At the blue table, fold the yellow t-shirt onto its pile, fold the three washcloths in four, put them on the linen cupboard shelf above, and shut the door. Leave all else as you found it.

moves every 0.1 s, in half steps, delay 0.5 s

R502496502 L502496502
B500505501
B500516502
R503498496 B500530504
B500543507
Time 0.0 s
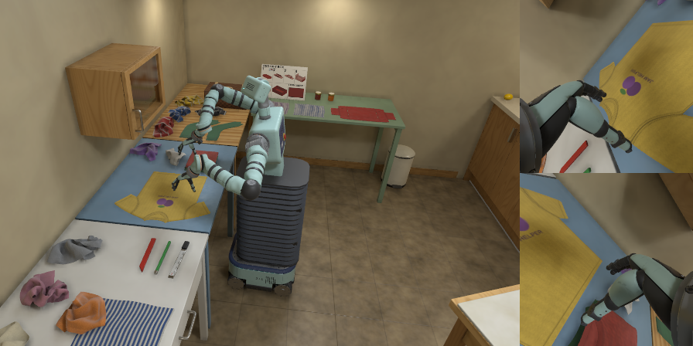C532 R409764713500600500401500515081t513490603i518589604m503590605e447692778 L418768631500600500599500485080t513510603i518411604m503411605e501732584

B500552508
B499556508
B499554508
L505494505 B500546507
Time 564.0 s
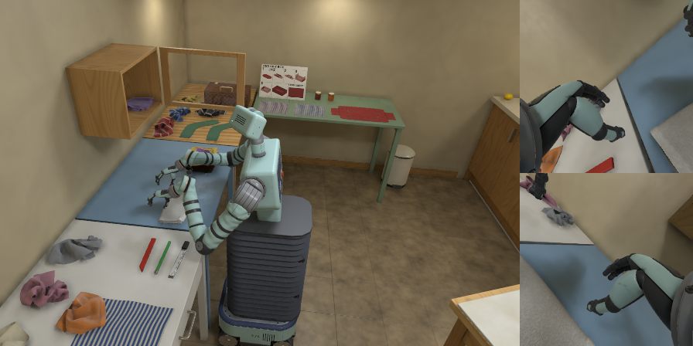C532 R387780657472594480407469480053t513506605i518572605m503573606e472772717 L390774605468595505595531503052t512493604i518428605m503428605e454784550

R539494495509478495500 L501498522497528496500
R537496495509480495500 L501498522497528496500
R535496495507480495500 L501498522497528496500
R533496496506478497500 L501500522497530496500
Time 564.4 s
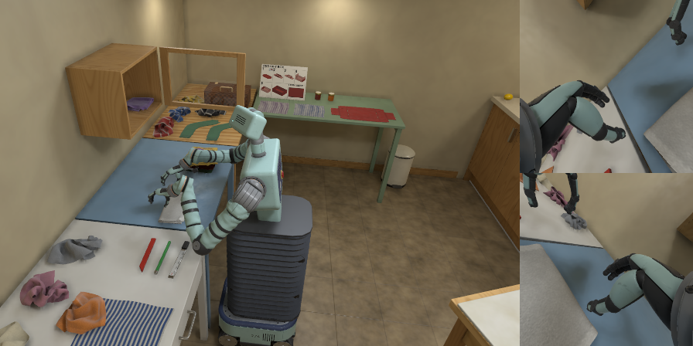C532 R395780657477595481410471468054t513506605i518572605m503573606e474770722 L390774609472596507594529485054t513494604i518428605m503428605e452782548

R531496496506478497500 L501500522497530496500
R529496496507478495500 L501500522497528496500
R525496495507480495500 L501498522496528497500
R523496495507480495500 L501500522497528496500
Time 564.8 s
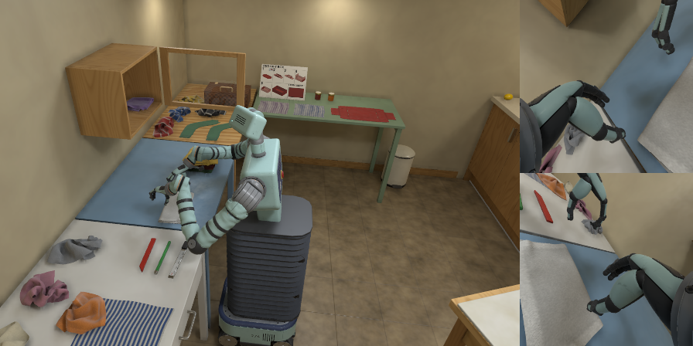C532 R403779656483597483415477452054t513506605i518572605m503573606e476765727 L390775615477597509590525465054t513494604i518428605m503428605e447778545

R521496495508478497500 L501502522497528496500
R519496494508478497500 L503502523497528496500
R515496496507478495500 L503500523497528496500
R512496498507480495500 L503502523497530496500
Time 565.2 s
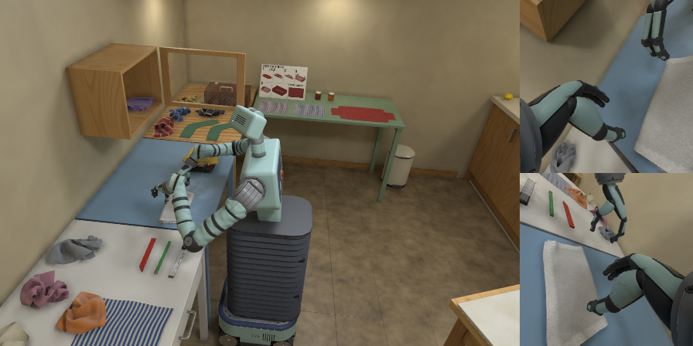C532 R410779656488598486424482437054t513506605i518572605m503573606e477761731 L390775620482598511581521445054t513494604i518428605m503428605e443774543

R508496497506480497500 L503502523496530497500
R506498497506478497500 L503502523496528497500
R505500495504478499500 L505502523497528496500
R501504492502478500500 L505504523497528496500
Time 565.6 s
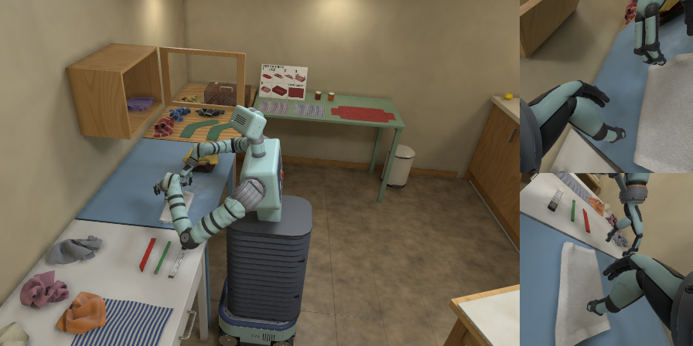C532 R414779655493599491435488425054t513506605i518572605m503573606e475757733 L390776626488599511567516428054t513494604i518428605m503428605e440770544

R501510490502478500500e488514484 L505506523496528497500
R502514488502478498500 L505506523496528497500
R502518484502478498500 L505512523496528497500
R500520482500478500500 L505520523496528499500
